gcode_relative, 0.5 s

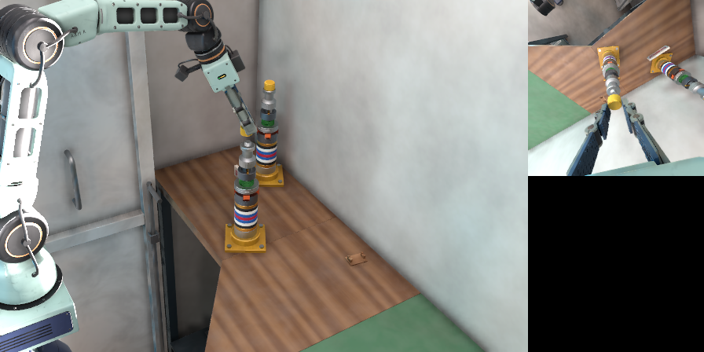R 577 60 352, 39 -16 -91, 35 94 -1, 28. Base. Camera -77 -1026 1092, 45 69 -57, 85 -52 4

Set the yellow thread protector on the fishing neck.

G91 G1 X4.9 Y-1.7 Z-22.5 A0.3 B0.4 C0.0 S16.2
